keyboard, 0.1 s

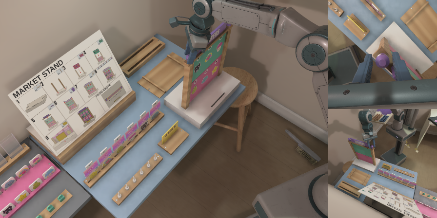R 94 868 820, -18 98 -3, -16 0 99, 34. Base. Camera 1218, 0 83 57, 100 -1 0

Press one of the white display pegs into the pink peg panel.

> a8 r7 s4 e1
